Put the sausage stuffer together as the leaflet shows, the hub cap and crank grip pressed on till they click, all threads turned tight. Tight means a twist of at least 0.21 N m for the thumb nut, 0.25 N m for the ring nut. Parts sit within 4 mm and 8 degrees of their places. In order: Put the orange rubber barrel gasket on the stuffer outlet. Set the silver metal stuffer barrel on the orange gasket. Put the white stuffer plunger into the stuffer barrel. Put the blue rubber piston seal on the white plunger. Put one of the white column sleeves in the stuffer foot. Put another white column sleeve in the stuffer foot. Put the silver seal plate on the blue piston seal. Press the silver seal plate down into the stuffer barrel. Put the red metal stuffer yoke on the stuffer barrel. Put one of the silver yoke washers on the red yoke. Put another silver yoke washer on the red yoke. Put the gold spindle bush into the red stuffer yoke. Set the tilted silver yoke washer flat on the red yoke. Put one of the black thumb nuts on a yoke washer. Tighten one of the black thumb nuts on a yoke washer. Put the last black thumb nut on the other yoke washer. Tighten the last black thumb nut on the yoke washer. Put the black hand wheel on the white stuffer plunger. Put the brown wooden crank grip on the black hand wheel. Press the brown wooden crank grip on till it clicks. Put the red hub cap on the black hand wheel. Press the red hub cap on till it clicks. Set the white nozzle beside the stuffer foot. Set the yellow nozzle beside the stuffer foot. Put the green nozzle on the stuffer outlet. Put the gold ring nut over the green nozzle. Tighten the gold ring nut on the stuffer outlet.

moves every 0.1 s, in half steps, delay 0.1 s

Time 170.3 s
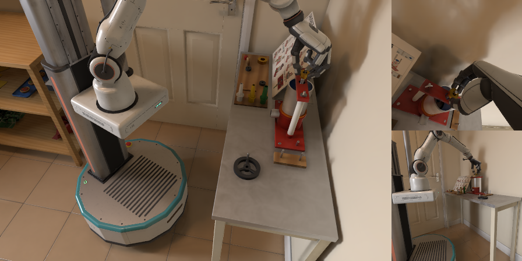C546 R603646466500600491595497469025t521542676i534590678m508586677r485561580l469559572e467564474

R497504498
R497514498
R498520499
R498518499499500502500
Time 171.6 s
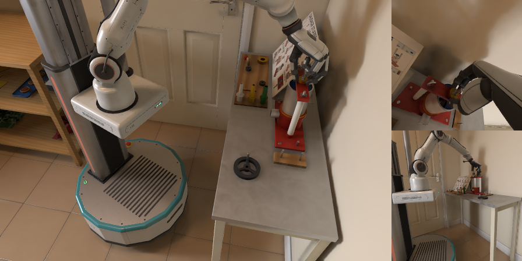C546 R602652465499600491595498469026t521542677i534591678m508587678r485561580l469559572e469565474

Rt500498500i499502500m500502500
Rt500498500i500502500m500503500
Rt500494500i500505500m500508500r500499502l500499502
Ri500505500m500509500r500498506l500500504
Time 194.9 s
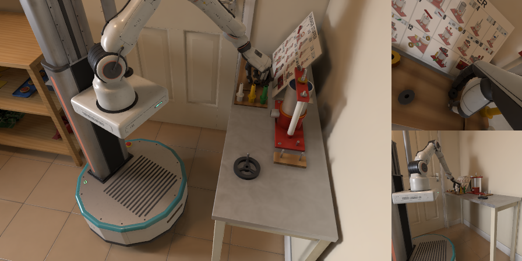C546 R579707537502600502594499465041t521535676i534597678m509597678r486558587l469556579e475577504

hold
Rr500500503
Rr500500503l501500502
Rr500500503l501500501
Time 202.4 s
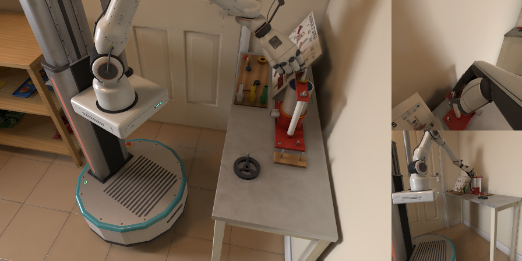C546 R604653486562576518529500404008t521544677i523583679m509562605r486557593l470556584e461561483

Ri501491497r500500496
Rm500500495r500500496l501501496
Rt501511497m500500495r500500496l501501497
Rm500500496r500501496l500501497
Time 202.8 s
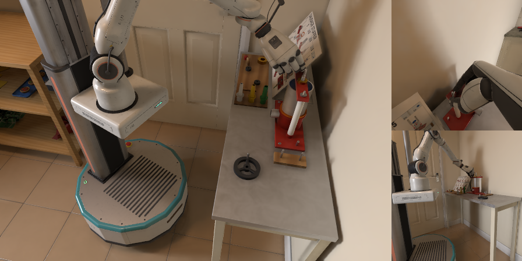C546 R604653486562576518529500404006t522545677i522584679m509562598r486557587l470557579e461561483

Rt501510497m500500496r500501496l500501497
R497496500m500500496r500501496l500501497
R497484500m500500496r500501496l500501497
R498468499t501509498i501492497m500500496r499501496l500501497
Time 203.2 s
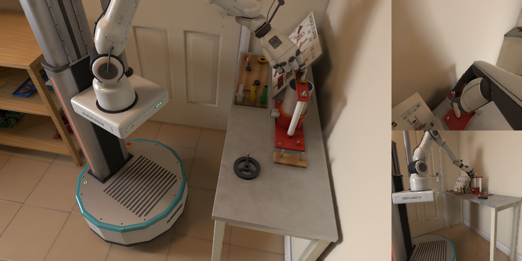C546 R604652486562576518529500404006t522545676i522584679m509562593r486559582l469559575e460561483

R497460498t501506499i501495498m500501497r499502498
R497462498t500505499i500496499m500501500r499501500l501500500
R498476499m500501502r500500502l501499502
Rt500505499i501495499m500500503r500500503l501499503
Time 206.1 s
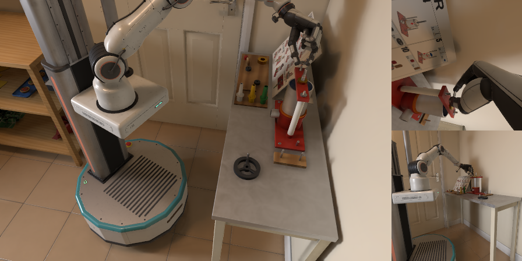C546 R608649488490567426598494481007t522545676i522584678m510564590r485561580l468560572e486586500

Rt500504499i501496499m500500501r500500501l501499501
Rm499499503r500499502l501499502
Rt500505499m499499504r500499503l501499503
R497500500r500499503
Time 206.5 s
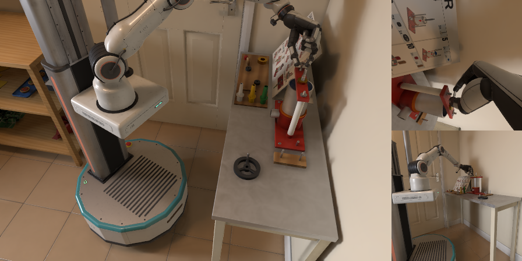C546 R608650488490565424598495483008t522545676i523584678m509563592r485560581l469559574e486587500

R496504499
R496506499
R497504500m500500501l501499501
R497504500
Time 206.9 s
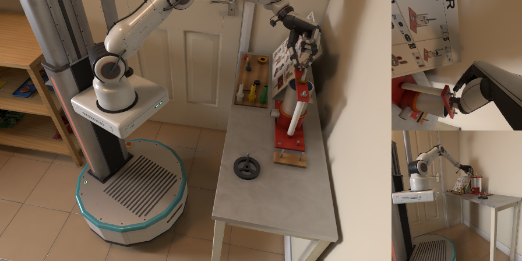C546 R608651488490565424598495482008t521545677i523584678m509563593r486559584l469558576e486587500

R497506500
R497506498
R497504498
hold
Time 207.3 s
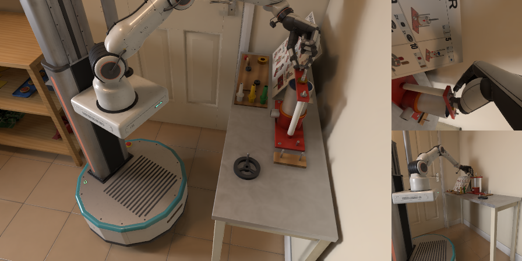C546 R607653488490565424598495482007t521545677i523584678m509562594r486559584l469557576e487587500

hold
R497502500t501507498i500493498m500500502r500500501l501500501
R497504500t502514496i502487496m500500501
R497506500t502521494i503480493m500500499r500500499l500501499
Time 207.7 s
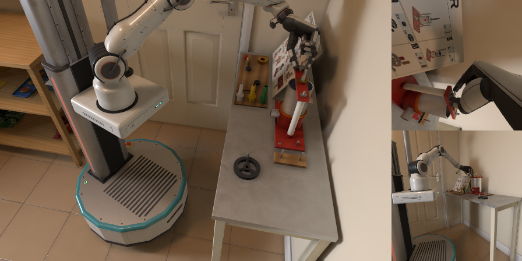C546 R608654488490565424598495482006t522546676i522584678m509562595r486559585l470557577e487587500

R498504499t502516496i503484495r500501498
Rt501505499i501495499m500500499r500500499l500500499
Rt501498500i500501500m500500501r500500501l501499501
Rt501498500i499502500
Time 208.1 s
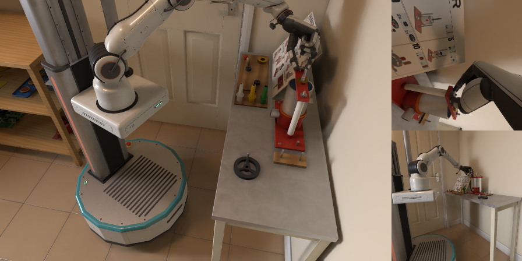C546 R608654488490565424598495482007t521545676i523585679m509562594r486559584l469558576e487588500

Rt501497500i499502500r500500501
Rt501497500i499502500
Rt501493500i499508499m500500502r500499501l500500501
Rt501492500i499509499m500500503r500498504l500499502
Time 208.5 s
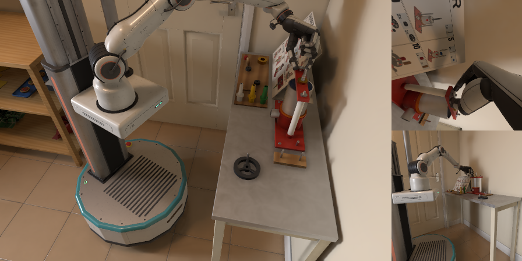C546 R608654488490565424598495482013t520542676i522588678m509563596r486559585l469557577e487588500

R496498499t501493501i499506500m500500503r500498506
Ri500501501m500500503r500499506l500500502
Rt500502500m500500503r500500503l501500502
Rt500504500m500500503r500500503l501500502
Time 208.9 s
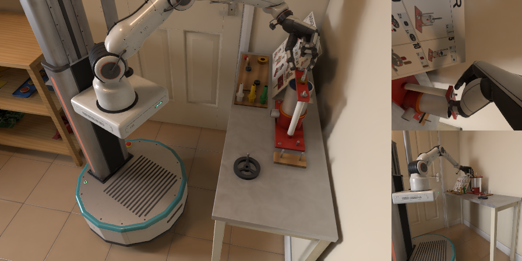C546 R608654488490565424598495482022t521536677i522594679m509562600r486557592l469556580e487588500

Rm500500503l501500502
Rt500502500m499500503l500500502
Rm499500503l500500503
Rm500500503
Rl501499502
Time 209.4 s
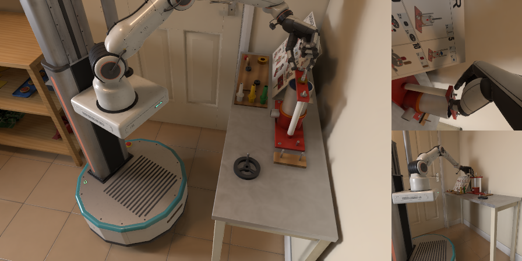C546 R608654488490565425598495482018t521539677i522594679m509562605r486557594l469556584e487588500

hold
hold
R498480499
R497456500
R495446503506500499500
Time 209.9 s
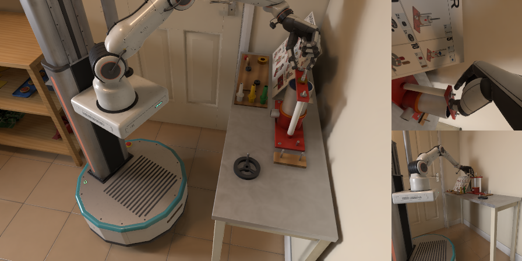C546 R608650488490565424598495482018t521539677i522594679m509562605r486557594l470555585e486587500

R491454511511502499500
R488468516519504495500
R484484523526504493500
R481500521528504494500
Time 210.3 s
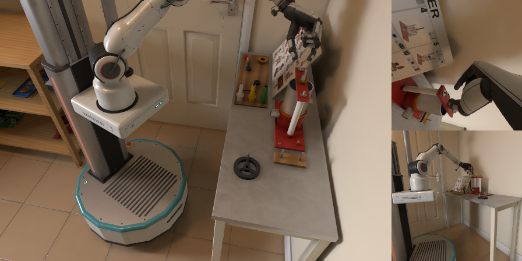C546 R606644492491575434598494480018t521539677i522594679m509562605r486557594l470555585e483582498

R481512518524504496500
R485512509515504497500
hold
hold
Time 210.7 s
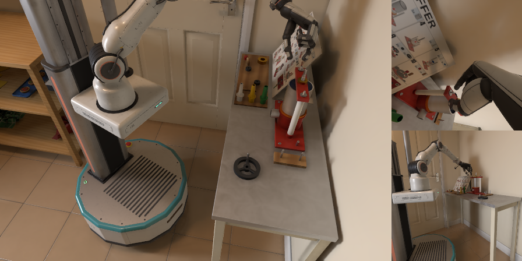C546 R603647495491582443597494477018t521539677i522594679m509562605r486557594l470555585e480578497

R497498500
hold
Rt500497501i500504501m499500503
Rt499484503i500520503m499499519
Rt500465503i506538502m497521551
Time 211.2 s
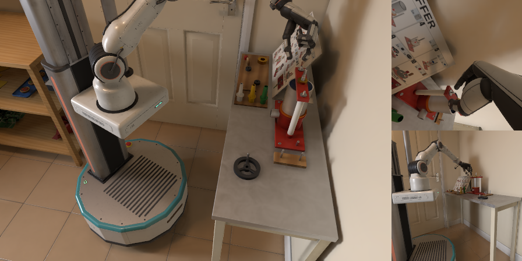C546 R603647495491582443597495477027t521533678i522602680m509561612r486557594l470555585e480578497

Rt501458499i506539499m497566565
Rt501464495i509532495m501582546
Ri507517496m503552516
Rm503527501
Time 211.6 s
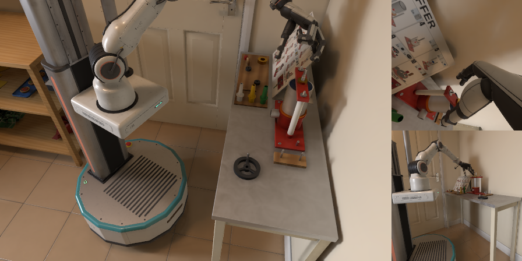C546 R603647495491582443597495477134t522487676i532646678m508639679r486557594l470555585e480578497

hold
Rm500507499
Rt500505501i500499500m500500499
R487502513507500498500t500512501i500493501m500493499
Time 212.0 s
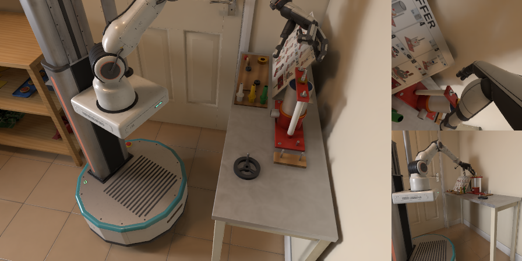C546 R603647495491582443597495477137t522486676i533648677m509649678r486557594l470555585e480578497

R474508530515502497500t500516501i500488501m500488500
R460518547519504495500t499513500i500486500m500487500
R453528560522504495500t499512500i500488500m500487501
R452536564524504496500t500513500i500488500m500487500
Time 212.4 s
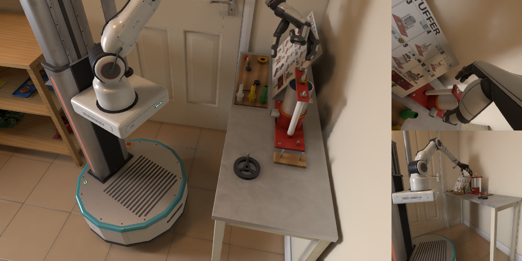C546 R596651506493589455596495474106t521505677i533631678m509633678r486557594l470555585e475573497

R453540563527504495500t500515500i500487500m500488500
R457548558528504494500t500513500i500488500m500488500
R464556553531506494500t500510500i500488500m500488500
R471564546532506495500t500509500i500488500m500488500
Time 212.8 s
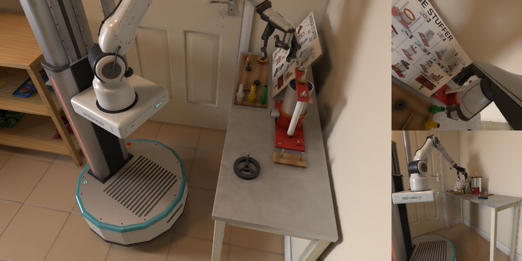C546 R588663520496596474595496470073t521522677i533615678m509616678r486557594l470555585e469569497

R475572541532506495500t500508500i500488500m500488500
R477578535528504494500t500508500i500488500m500488500
R478578534525504494500t500508500i500495500m500489500
R480582535518504496500t500502500i500495500m500495500
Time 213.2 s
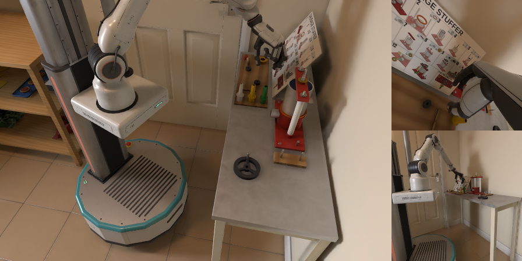C546 R583680530499600494594499466048t521532677i533601678m509601678r486557594l470555585e468569497

R481584534512502497500t500503500m500497500
R485576529507500498500t500503499m500498499r500500499
R488564521504500498500t500499500m500499500r499500500
R490542513t500503500i500498500m500499500
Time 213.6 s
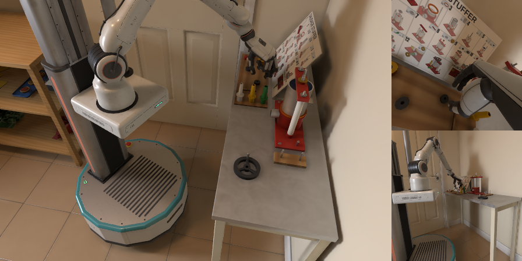C546 R580695536500600500594500465042t521535676i533598678m509597677r486557594l470555585e471572501

R495516503t501511498i500494499m500495499r500501497l500501497
Rt500501500i501500500m500501500r501500500l500501500
Ri500502500m500502500r500500501l500500501
Rm500503501
